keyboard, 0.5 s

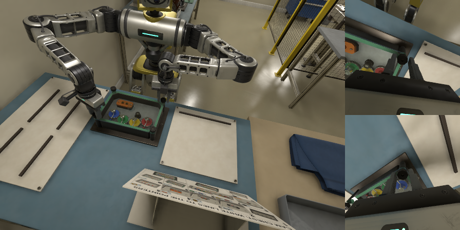R -268 602 467, 0 100 0, -84 0 54, 33. L 20 603 582, 0 100 0, 100 0 -7, 33. Base. Camera 692, 8 77 63, 99 -11 0

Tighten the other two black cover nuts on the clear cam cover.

R> f1 q44 L> q44
